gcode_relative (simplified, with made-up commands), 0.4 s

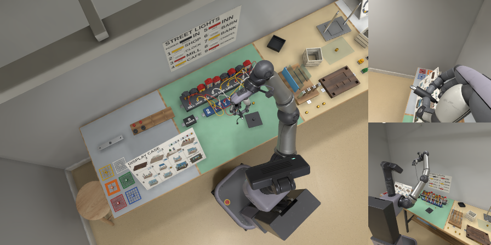R 344 -86 648, -49 33 -80, 55 83 0, 1, tips 14 28 90, 16 46 91, 5 38 52, -8 37 46. Base. Camera 193 222 1687, 26 -11 -96, -66 -74 -9

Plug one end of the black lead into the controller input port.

G91 G1 X0.0 Y0.0 Z0.0 A0.0 B0.0 C0.0 S0.5
